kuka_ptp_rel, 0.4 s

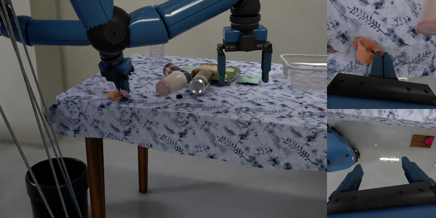R joints 10 15 99 3 -109 111, 531 -286 906, 10 3 -99, 86 -50 7, 94. L joints -35 -13 104 -26 -82 -107, 385 119 780, 37 27 -89, 59 -81 0, 6. Torso joints 711. Camera -62 -963 1145, 45 82 -34, 88 -48 1

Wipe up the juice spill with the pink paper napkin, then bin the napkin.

R: PTP_REL {A1 0.06, A2 0.07, A3 -0.18, A4 0.03, A5 0.07, A6 -0.05}
L: PTP_REL {A1 6.74, A2 -4.10, A3 2.00, A4 0.92, A5 4.74, A6 -5.31}
L: GRIP(2.3)
